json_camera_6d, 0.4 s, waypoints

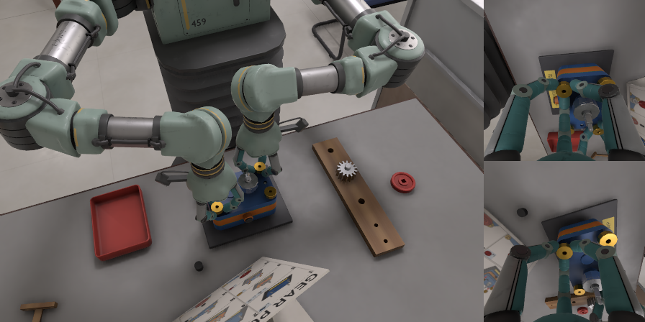R -52 98 762, 5 59 80, 48 -72 50, 21, tips 0 -18 145, 16 10 145, -16 9 145. L 40 13 818, 5 59 81, 68 57 -46, 21, tips 0 19 145, 17 -9 145, -15 -8 145. Base. Camera 763, -5 -59 -80
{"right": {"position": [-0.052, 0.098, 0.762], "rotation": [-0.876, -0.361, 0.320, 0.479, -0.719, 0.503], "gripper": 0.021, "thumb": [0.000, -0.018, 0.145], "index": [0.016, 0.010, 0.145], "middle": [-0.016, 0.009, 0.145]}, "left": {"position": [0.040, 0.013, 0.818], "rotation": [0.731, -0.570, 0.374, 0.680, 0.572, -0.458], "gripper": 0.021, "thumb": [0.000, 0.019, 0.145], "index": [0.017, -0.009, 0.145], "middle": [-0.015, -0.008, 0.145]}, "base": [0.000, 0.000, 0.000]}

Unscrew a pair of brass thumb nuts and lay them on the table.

{"right": {"position": [-0.053, 0.096, 0.761], "rotation": [-0.747, -0.513, 0.422, 0.663, -0.623, 0.416], "gripper": 0.025, "thumb": [0.000, -0.020, 0.146], "index": [0.017, 0.011, 0.146], "middle": [-0.018, 0.010, 0.146]}, "left": {"position": [0.040, 0.013, 0.818], "rotation": [0.864, -0.429, 0.262, 0.500, 0.684, -0.530], "gripper": 0.023, "thumb": [0.000, 0.020, 0.145], "index": [0.018, -0.010, 0.146], "middle": [-0.016, -0.008, 0.145]}, "base": [0.000, 0.000, 0.000]}
